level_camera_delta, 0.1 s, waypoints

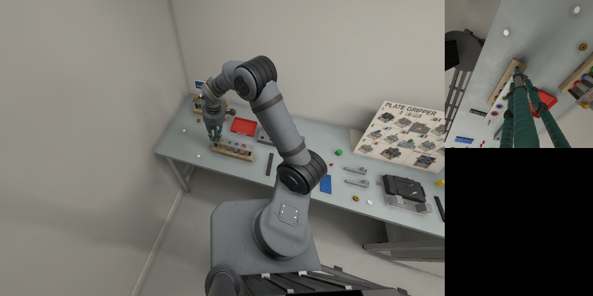R -37 705 519, 0 100 0, -83 0 55, 28. Camera 825, 0 84 54, 100 0 0

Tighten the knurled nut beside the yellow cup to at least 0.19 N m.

R500500500500445500500
